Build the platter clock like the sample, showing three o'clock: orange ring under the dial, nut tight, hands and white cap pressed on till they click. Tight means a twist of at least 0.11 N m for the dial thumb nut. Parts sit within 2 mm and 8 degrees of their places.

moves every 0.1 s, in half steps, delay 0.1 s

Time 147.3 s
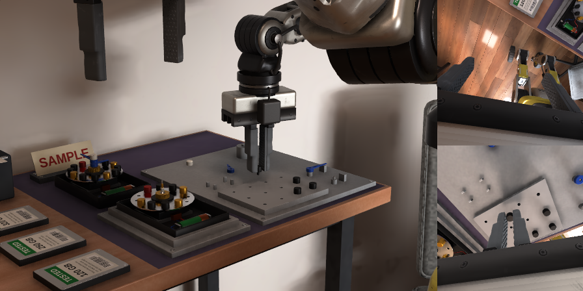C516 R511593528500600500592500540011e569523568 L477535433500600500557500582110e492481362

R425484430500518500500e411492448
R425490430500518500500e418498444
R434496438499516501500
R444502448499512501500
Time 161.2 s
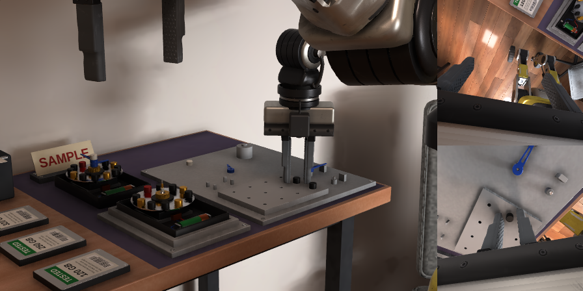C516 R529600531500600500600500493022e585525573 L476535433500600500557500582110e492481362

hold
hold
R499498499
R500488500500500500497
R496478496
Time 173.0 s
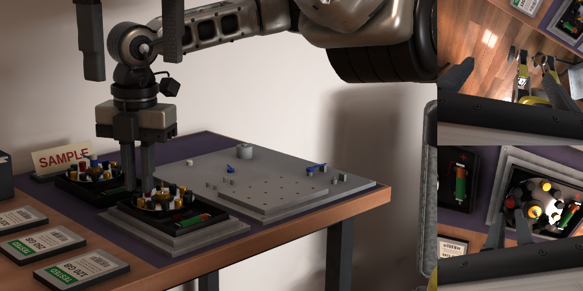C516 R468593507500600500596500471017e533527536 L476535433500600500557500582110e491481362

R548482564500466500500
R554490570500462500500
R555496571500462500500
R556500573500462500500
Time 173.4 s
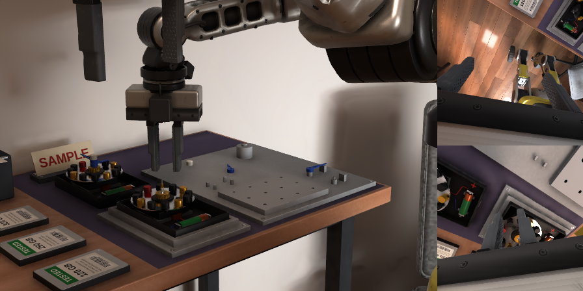C516 R479590521499600500600501498023e544524551 L476535433500600500557500582110e491481362

R556502573499462499500
R557504570499462499500
R557508570500462500500
R555512571501462499500
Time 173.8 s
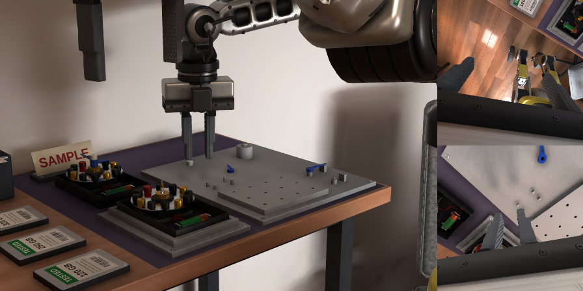C516 R490591535499600500597501523023e555524560 L476535433500600500557500582110e491481362

R552516568501464499500e558494532
R547522560500466500500e552498526
R534526545500472500500
R521526527500480500500
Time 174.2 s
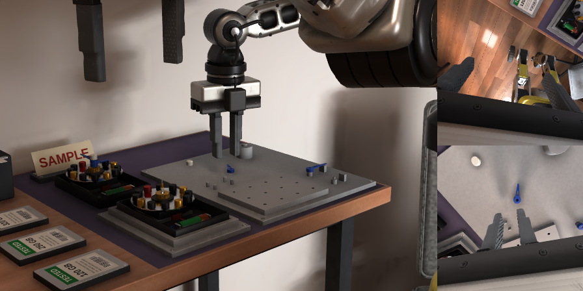C516 R501595549499600500588500547023e568524567 L476535433500600500557500582110e492482362

R508520512501490499500
R503514503
R500508500500500500500
R500506500
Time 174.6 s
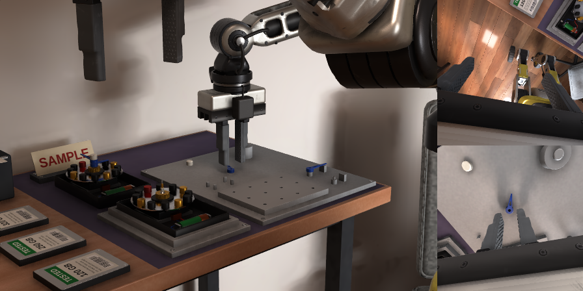C516 R502599551500600500585500553023e570526568 L476535433500600500557500582110e492482362

hold
hold
hold
R499506499
R500514497
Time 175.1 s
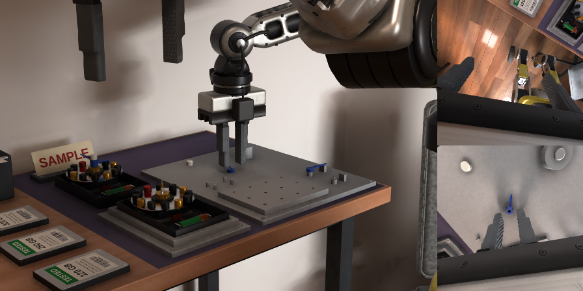C516 R502599551500600500585500553023e570526568 L476535433500600500557500582110e492482362

R501518499
R501514501
R499510501
hold
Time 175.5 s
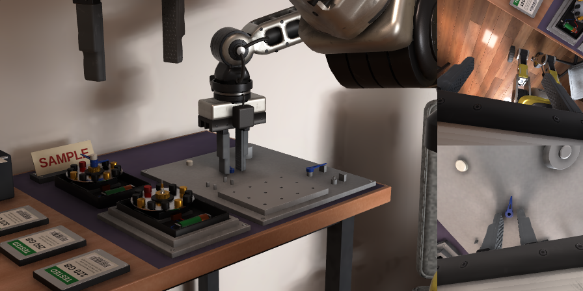C516 R503602551500600500585500553023e570527568 L476535433500600500557500582110e492482362

R500502500
R501500501500500500477
hold
R500500500
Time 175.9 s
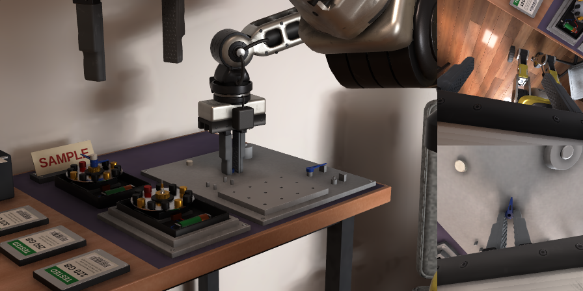C516 R502603551500600500585500553012e570528568 L476535433500600500557500582110e492482362

hold
R500498500
R500490500
R497480497500502500500
R492470485500514500500
R485460471500526500500
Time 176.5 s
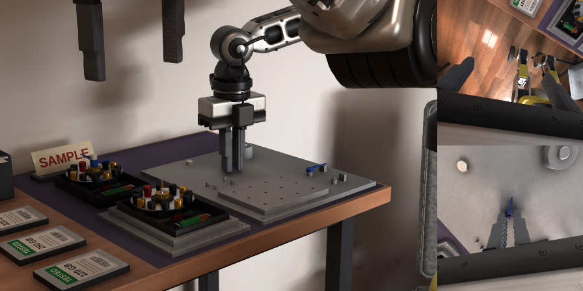C516 R502600551500600500586500551012e569526568 L476535433500600500557500582110e492482362

R477460456500532500500
R471468446499534499500
R467474441500536500500
R467478438500536500500
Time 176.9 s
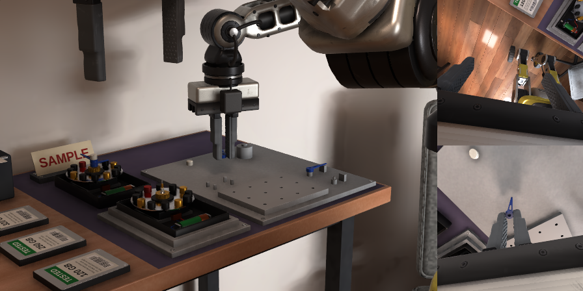C516 R498593542500600500595500532012e564524566 L476535433500600500557500582110e492482362

R466480437500536500500
R466482437500536500500
R467484438500536500500
R467486438500536500500
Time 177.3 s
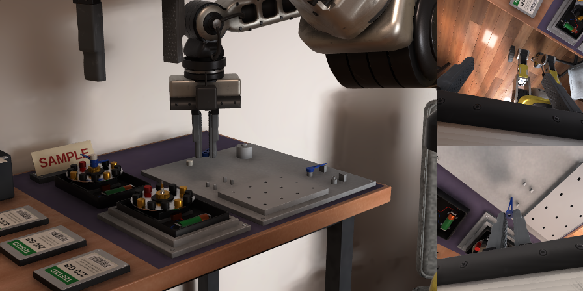C516 R490588529500600500600500506012e554522560 L476535433500600500557500582110e492482362

R466488437500536500500
R466490437500536500500
R466492437499534501500
R467494441499534501500
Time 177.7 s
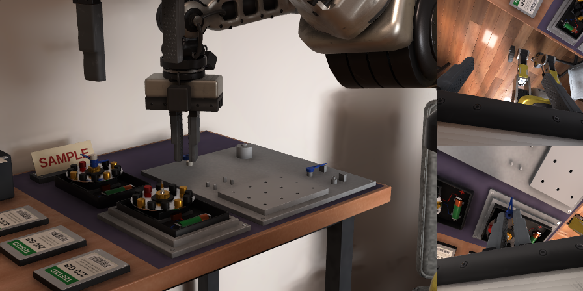C516 R483586515500600500598500479012e544522551 L476535433500600500557500582110e492482362

R472500447500530500500
R476502455500526500500
R481506466501520501500
R486510478501514501500
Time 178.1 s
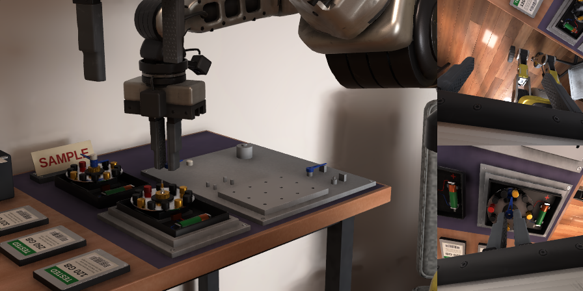C516 R477585503500600500590500457012e537522542 L476535433500600500557500582110e492482362

R494512490
R499510499
R500508500
R500506500499500499500
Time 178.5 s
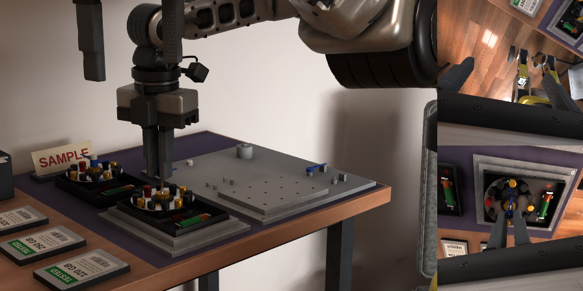C516 R475588500500600500588500452012e535523540 L476535433500600500557500582110e492482362

hold
hold
hold
R501504501
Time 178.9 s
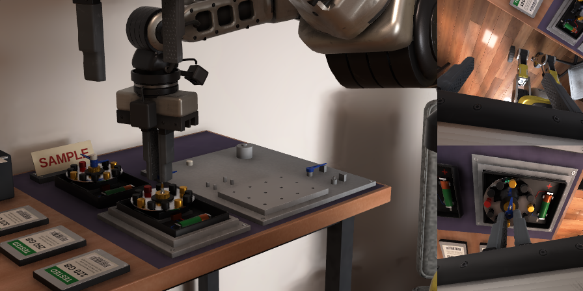C516 R475588500500600500588500452012e535524539 L476535433500600500557500582110e492482362

R501508501500498500500
R500514500
R500516500
R500514500
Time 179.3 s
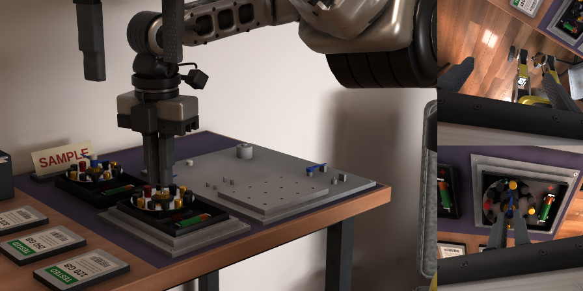C516 R475590500500600500588499452012e535525539 L476535433500600500557500582110e492482362

R500512500
R500510500
R500508500
R500504500
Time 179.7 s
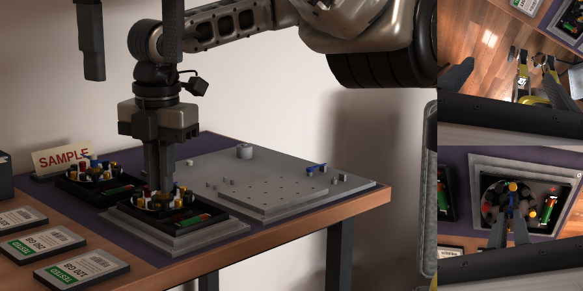C516 R475593500500600500588499452012e535526539 L476535433500600500557500582110e492482362

hold
hold
R500508500
R500516500
R500520500
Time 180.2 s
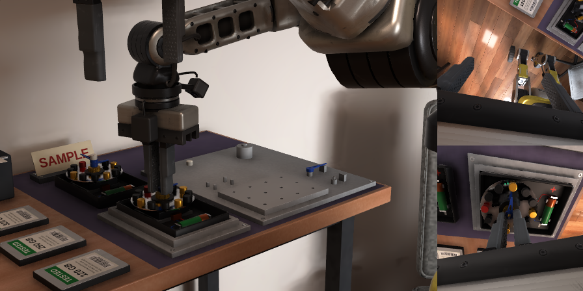C516 R475593500500600500588500452012e535526539 L477535433500600500557500582110e492482362

R500524500500500500500
R500524500
hold
hold
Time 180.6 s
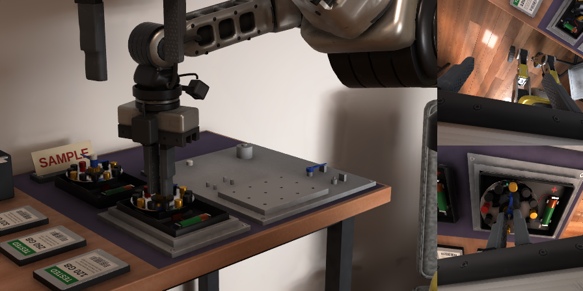C516 R475594500500600500588501452012e535527539 L477535433500600500557500582110e492482362

hold
R500516500
R500510500
R500506500
R500500500
R500498500
